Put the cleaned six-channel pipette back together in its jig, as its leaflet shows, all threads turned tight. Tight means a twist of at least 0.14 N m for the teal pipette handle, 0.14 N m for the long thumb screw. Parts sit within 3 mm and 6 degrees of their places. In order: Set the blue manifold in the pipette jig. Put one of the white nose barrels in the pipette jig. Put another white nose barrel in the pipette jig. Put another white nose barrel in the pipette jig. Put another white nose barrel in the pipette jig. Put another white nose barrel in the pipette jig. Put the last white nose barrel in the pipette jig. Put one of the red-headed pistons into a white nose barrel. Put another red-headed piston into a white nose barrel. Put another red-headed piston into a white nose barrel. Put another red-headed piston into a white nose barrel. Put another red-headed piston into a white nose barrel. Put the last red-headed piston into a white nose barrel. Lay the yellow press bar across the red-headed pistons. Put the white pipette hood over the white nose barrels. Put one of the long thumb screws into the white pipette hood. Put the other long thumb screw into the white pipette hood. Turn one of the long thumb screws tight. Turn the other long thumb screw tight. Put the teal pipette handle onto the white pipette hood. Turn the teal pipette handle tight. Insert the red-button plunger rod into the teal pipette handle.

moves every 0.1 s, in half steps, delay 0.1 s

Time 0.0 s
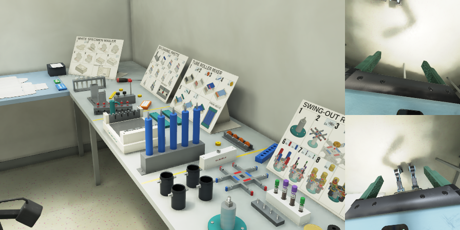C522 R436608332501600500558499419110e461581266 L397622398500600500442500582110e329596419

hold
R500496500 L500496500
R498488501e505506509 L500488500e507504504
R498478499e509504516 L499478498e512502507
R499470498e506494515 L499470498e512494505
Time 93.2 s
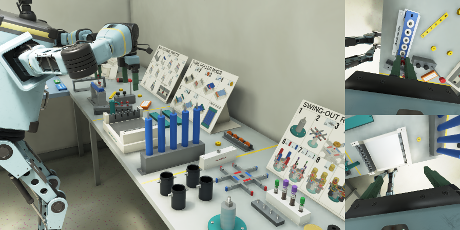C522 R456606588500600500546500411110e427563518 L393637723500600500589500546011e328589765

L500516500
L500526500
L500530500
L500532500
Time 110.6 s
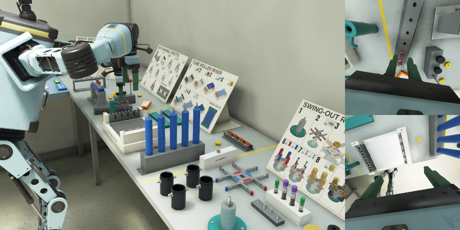C522 R456606588500600500546500411110e427563518 L430656693500600500484500599026e367602738

hold
L500514500500498500500
L501528502
L500536500
L500536500
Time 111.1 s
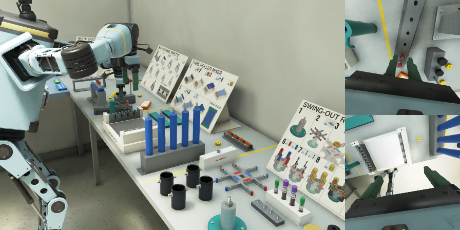C522 R456606588500600500546500411110e427563518 L430661693500600500483500599026e366604737

L500532500
L500526500
L500514500
L500504500500500500474
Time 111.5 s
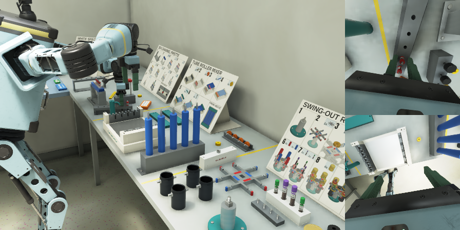C522 R456606588500600500546500411110e427563518 L430667693500600500483500599026e366607736

Le501492504
hold
hold
L500496500
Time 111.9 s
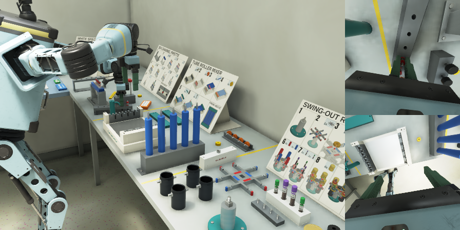C522 R456606588500600500546500411110e427563518 L430667693500600500483500599011e366606736

L500476500
L501450502
L498426509500504500500
L492416521500512500500
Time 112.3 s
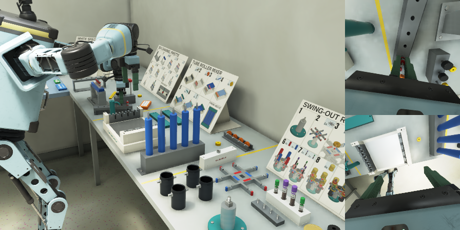C522 R456606588500600500546500411110e427563518 L430660693500600500484500599011e366602738

L482426547500526500500
L473442571498540501500
L464452583498548501500e448462557
L456456586501552502500
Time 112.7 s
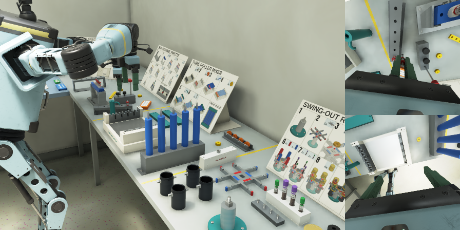C522 R456606588500600500546500411110e427563518 L425644705501600500507500600011e358593749

L448456580501554502500
L440456574500556500500
L434456567500556500500
L426456561501554502500
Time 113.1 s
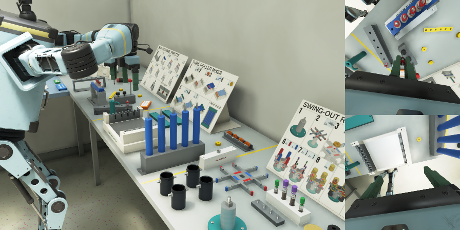C522 R456606588500600500546500411110e427563518 L413635722501600500546500589011e343587760

L420456555501554502500
L417458545498554501500
L421470536498550501500
L429488527501542502500
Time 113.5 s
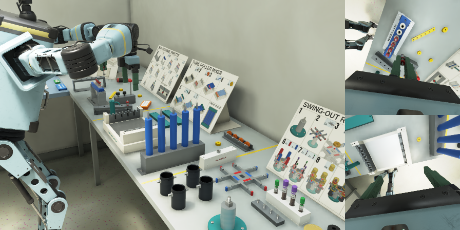C522 R456606588500600500546500411110e427563518 L396626733501600500578499563011e324583766

L449524519501528502500e444498508
L470556511501516502500e462508505
L487560506500508500500
L496548501
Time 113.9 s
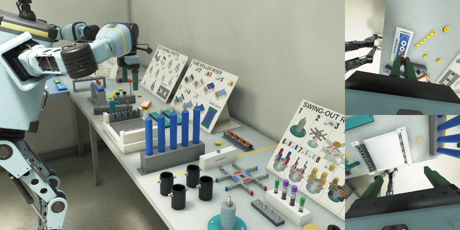C522 R456607588500600500546500411110e427564518 L386633737500600500588500547011e315584768

L500522500
L500508500
hold
hold
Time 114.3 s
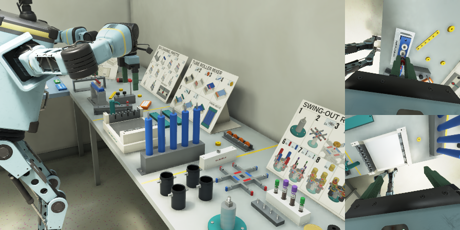C522 R456606588500600500546500411110e427564518 L386637737500600500589500546011e314585767

L500510500
L502522499
L502530499
L500532500
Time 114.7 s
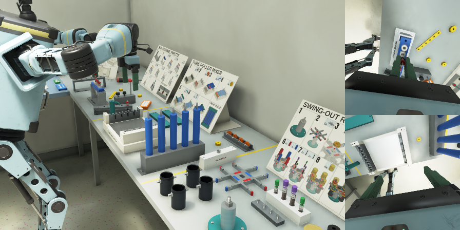C522 R456606588500600500546500411110e427564518 L386641737500600500589500546011e315587767

L500532500
L500528500
L500518500
hold
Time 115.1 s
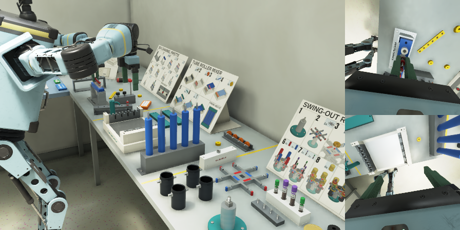C522 R456606588500600500546500411110e427564518 L386647737500600500589500547011e314589767

hold
L500502500500500500514
hold
hold
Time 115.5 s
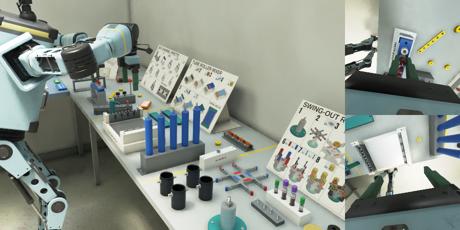C522 R456606588500600500546500411110e427564518 L386647737500600500589500547025e314589767

hold
L500496500
L500478500
L500456500
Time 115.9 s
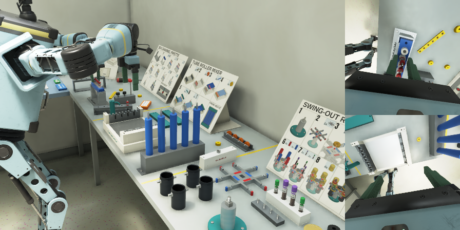C522 R456606588500600500546500411110e427564518 L386645737500600500589500546025e314589767

L505434496500496500500
L513428488501490502500
L530448475500480500500
L547478461500468500500e562494490
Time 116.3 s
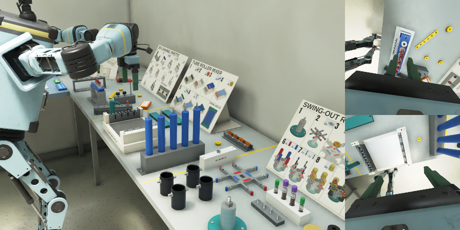C522 R456606588500600500546500411110e427564518 L389632734500600500584499554025e319585767

L563504450500458500500
L571520444500452500500
L574528439500450500500
L574526439500448500500
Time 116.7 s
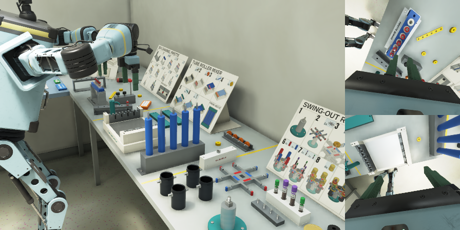C522 R456606588500600500546500411110e427563518 L404635722500600500561500579025e338588762

L574526439500448500500
L574526439502448499500
L574526439501448498500e575512449
L572526439499448498500
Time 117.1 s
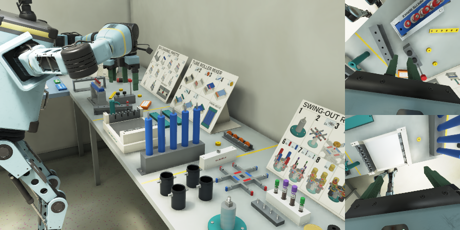C522 R456606588500600500546500411110e427563518 L420640709499600500526500597025e356592751

L572526441499450498500
L569530444500452500500
L557544454502460499500
L540556465501472498500
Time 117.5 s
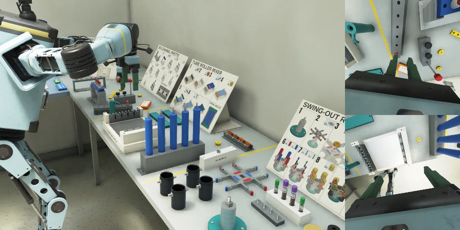C522 R456606588500600500546500411110e427563518 L435648697499600500491500600025e369596737

L522554483499484498500
L507542496
L500522500
hold
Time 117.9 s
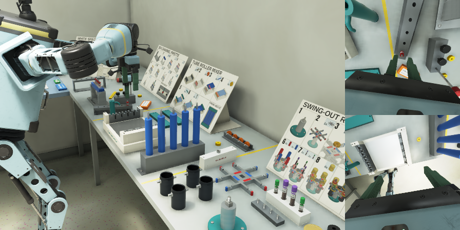C522 R456606588500600500546500411110e427563518 L437657694499600500483500599025e371601733

hold
hold
L501522502
L500542500500498500500e500512494
L499548498
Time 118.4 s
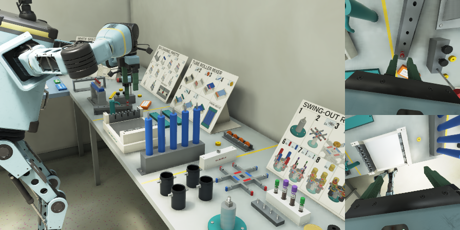C522 R456606588500600500546500411110e427563518 L437660694500600500483500599025e371602733

L502540499
L500526500
L500508500502500499475
hold
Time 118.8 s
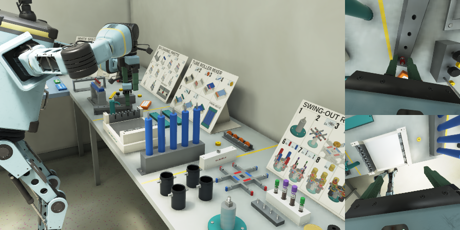C522 R456606588500600500546500411110e427563518 L438667694500600500483500598025e370604731

hold
hold
L501496502
L501476502
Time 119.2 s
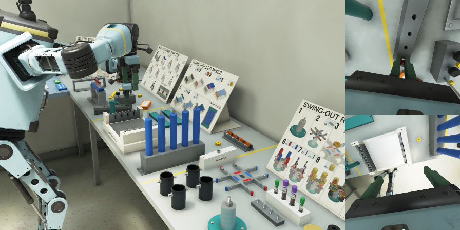C522 R456606588500600500546500411110e427563518 L438667694500600500483500598011e370604731

L498452501
L495428504500504500500
L488414510498508501500
L470416525498520501500
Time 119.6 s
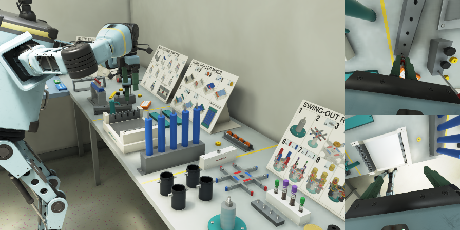C522 R456606588500600500546500411110e427563518 L437655695500600500485500599011e370598735

L450432544500534500500e461462557
L435448556501542502500e446468566
L429458563499546502500e436476565
L425462564499550502500e429480563
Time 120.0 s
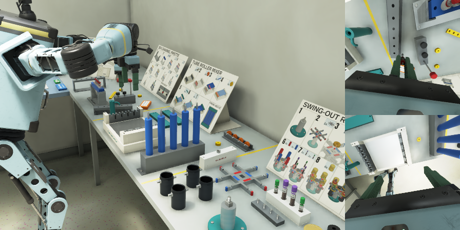C522 R456607588500600500546500411110e427563518 L425641705500600500511500599011e359592749

L427458565500550500500e425476557
L425464564501550502500e421476550
L425462564499550502500
L427460565499548502500
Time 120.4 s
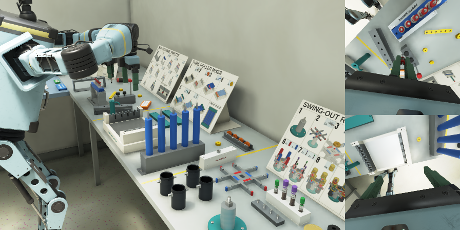C522 R456606588500600500546500411110e427563518 L409632719500600500547499588011e341586760

L427464565501548502500
L427462563500548500500
L428466561498548501500
L437482554498542501500
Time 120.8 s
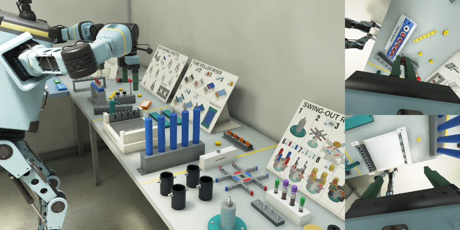C522 R456606588500600500546500411110e427563518 L393624733500600500576500566011e322582767

L450506544500534500500
L469542528501522502500
L484566515501510502500
L495564506502504499500
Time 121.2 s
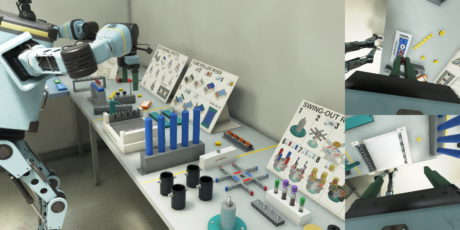C522 R456606588500600500546500411110e427563518 L384628741500600500588501547011e311584768

L499546502
L500524500500500500500
hold
hold
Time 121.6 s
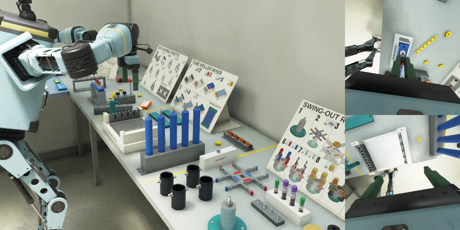C522 R456606588500600500546500411110e427563518 L383637742500600500588500547011e310586767

hold
L502512499e501496502
L502524499
L502530499
L502530499
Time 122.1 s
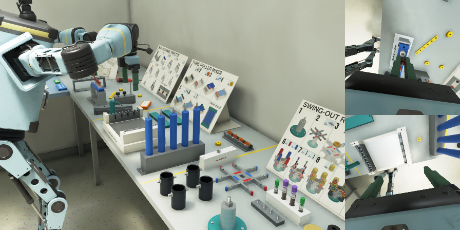C522 R456606588500600500546500411110e427564518 L384640742500600500588500547011e311586768

L500532500
L498530501
L500518500
hold
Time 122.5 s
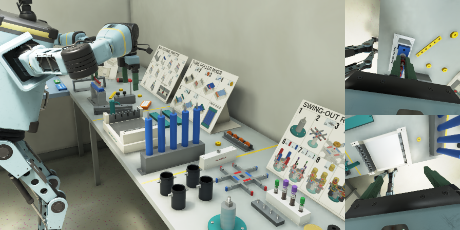C522 R456606588500600500546500411110e427563518 L384646742500600500588500547011e311588767

hold
hold
L500504500500500500514
hold
hold
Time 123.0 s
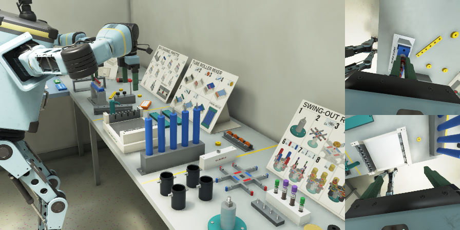C522 R456606588500600500546500411110e427564518 L384647742500600500588500547022e311589767

hold
L500484500
L500462500
L500436500
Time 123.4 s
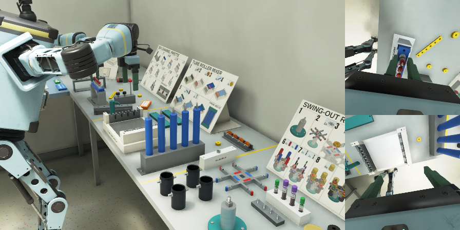C522 R456606588500600500546500411110e427564518 L384645742500600500588500547025e311587767

L500412500
L506416507500506500500
L515446516500512500500
L527490528498520501517
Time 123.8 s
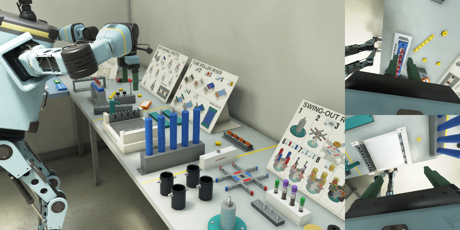C522 R456606588500600500546500411110e427563518 L385628743500600500590500544025e312583768

L537534541498530501500
L546564551500538500500e528516496
L550578558502542499500
L553586560502542499500
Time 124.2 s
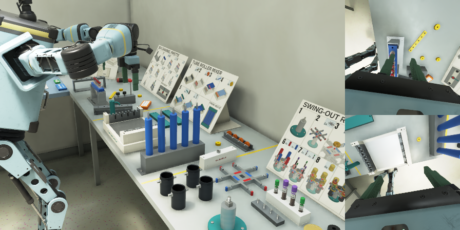C522 R456606588500600500546500411110e427564518 L393636752500600500598500521042e319586767

L550594556500542500500
L541600546499534498500
L525606530501522498500
L513596515502510499500
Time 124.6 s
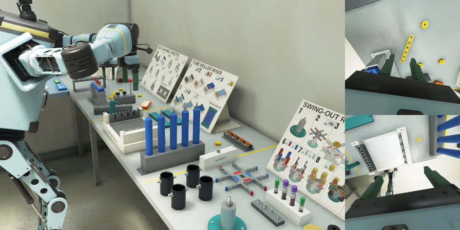C522 R456606588500600500546500411110e427564518 L403657763500600499600500494042e327595764

L504570507502504499500
L501540502e505508494
L499518498
hold
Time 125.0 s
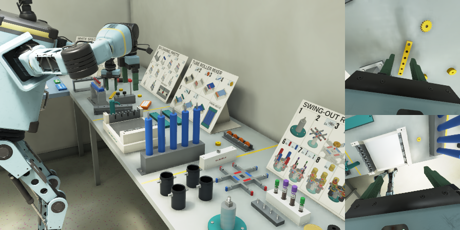C522 R456606588500600500546500411110e427563518 L404670764500600500600500491042e329598762

hold
hold
L505512488
L510526476
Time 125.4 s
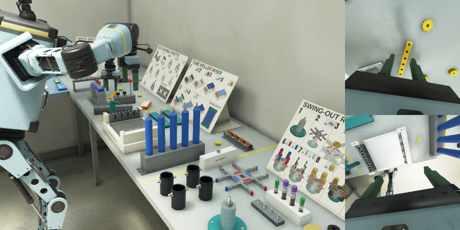C522 R456606588500600500546500411110e427563518 L404670764500600500600500491042e329598762

L508534477
L507530488
L503518495
hold
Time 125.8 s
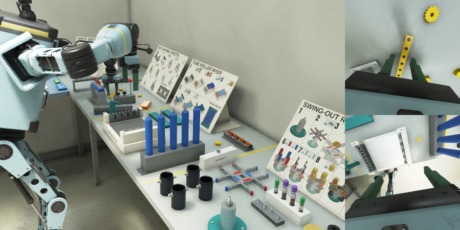C522 R456606588500600500546500411110e427563518 L406677760500600500600500491042e331601760

L500502500
hold
L500502500500500500460
L500502500500500500460
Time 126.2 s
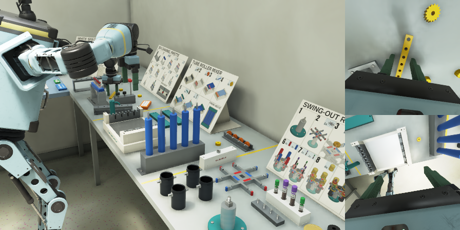C522 R456606588500600500546500411110e427563518 L406677760500600500600500491033e331601760

L498502501500500500467
hold
L498498501
L500480500
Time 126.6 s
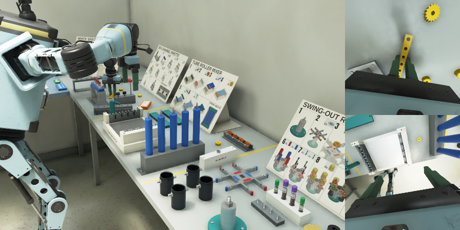C522 R456606588500600500546500411110e427563518 L406677760500600500600499491015e331601761

L499456498501498502500
L497428490500494500500
L493410477500488500500
L487406462500476500500
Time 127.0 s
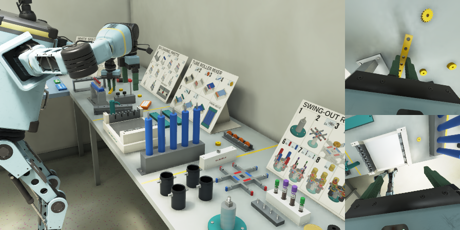C522 R456606588500600500546500411110e427563518 L405662757501600500600499496015e328596763

L482412447500468500500e485466513
L478416440500462500500
L477418436499460502500
L480422439499462502500
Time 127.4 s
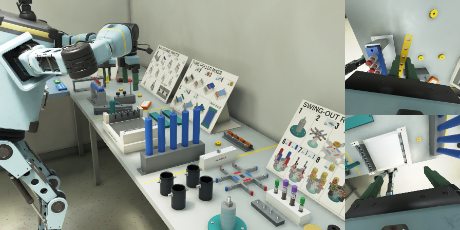C522 R456606588500600500546500411110e427563518 L400644745500600501597499523015e325590765

L481430443498464501500
L484448453498470501500
L488466466500478500500
L493496477500488500500
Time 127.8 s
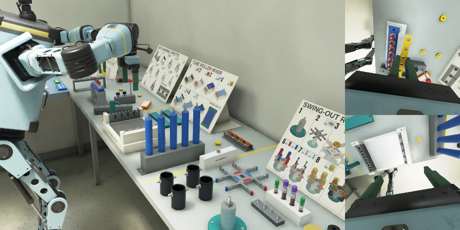C522 R456606588500600500546500411110e427563518 L397632735500600500590500544015e326586765

L497516488500494500500
L499516496
hold
hold
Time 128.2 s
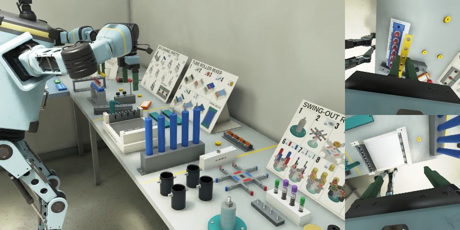C522 R456606588500600500546500411110e427563518 L396634734500600500588500547015e326588765

hold
L483506490
L468514482498500501500
L468520484
L478522490
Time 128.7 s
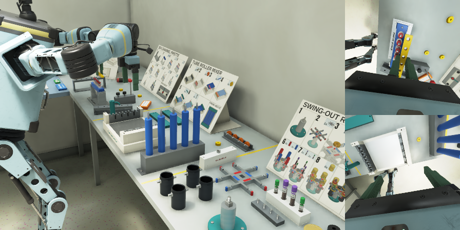C522 R456606588500600500546500411110e427563518 L392636731500600500588500547015e322589766

L490516495
hold
hold
hold
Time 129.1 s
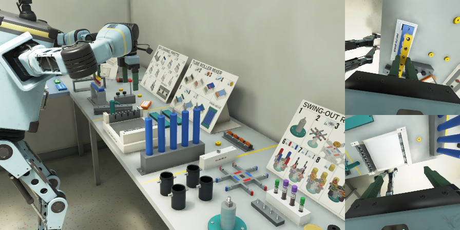C522 R456606588500600500546500411110e427563518 L390638730500600500589500547015e321589766

L500502500
L501504502e502496499
L501508502501500502500e502494501
L500508500
L500510500
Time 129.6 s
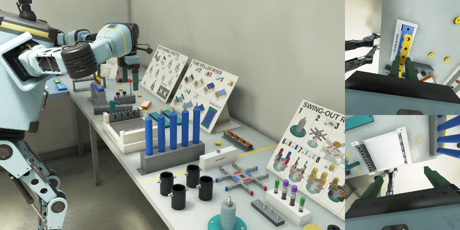C522 R456606588500600500546500411110e427564518 L390640730499600500588501547015e322589766

L500508500
L498508501
hold
hold
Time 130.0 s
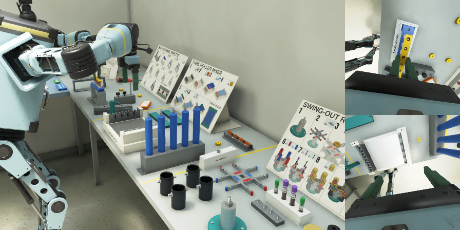C522 R456606588500600500546500411110e427564518 L390641730499600500589501547015e321589766

hold
hold
hold
L500500500500500500515
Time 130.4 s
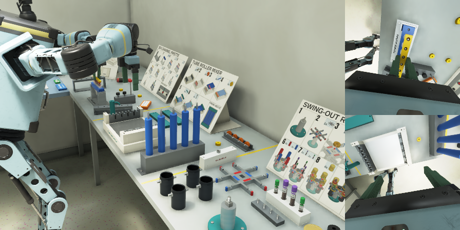C522 R456606588500600500546500411110e427564518 L390641730499600500589501547015e321589766

hold
hold
hold
L500488500
L500468500
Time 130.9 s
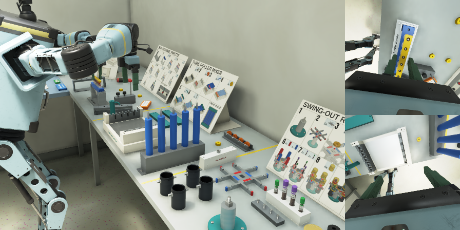C522 R456606588500600500546500411110e427564518 L390641730499600500589501547030e321589766

L502454499
L500456500
L500468500
hold
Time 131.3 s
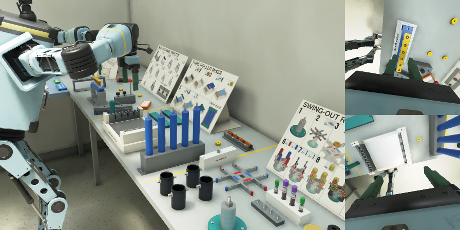C522 R456606588500600500546500411110e427564518 L390632730499600500589501546030e322586766

L500498500
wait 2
B501499500
B506494500
B512488501
